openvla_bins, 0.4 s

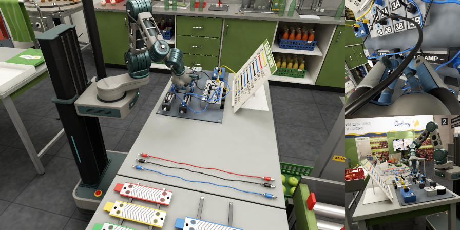R 72 -153 1291, 25 36 90, -88 47 6, 4, tips 0 -11 159, 12 0 159, 0 12 159, -12 0 159. Base. Camera 1584, -1 -81 -59

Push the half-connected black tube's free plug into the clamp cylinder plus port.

121 108 116 128 128 128 0 128 132 128 124 128 128 128 123 128 132 128 128 128 128 128
